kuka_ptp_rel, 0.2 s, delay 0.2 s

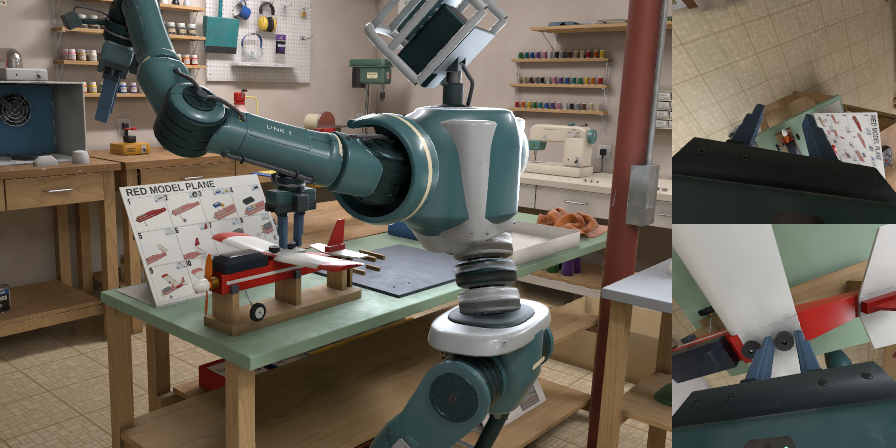R joints 83 21 -84 99 -96 95 92, 431 -36 163, 1 0 -100, -25 -97 0, 30. L joints 116 59 -72 81 -94 114 -114, 485 413 466, 34 7 -94, 69 -70 20, 55. Torso joints 386. Base. Camera -538 1203 517, 55 -81 -19, -82 -57 2

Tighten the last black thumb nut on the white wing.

R: PTP_REL {A1 0.48, A2 0.21, A3 -0.60, A4 0.08, A5 0.39, A6 -0.65, A7 -25.93}
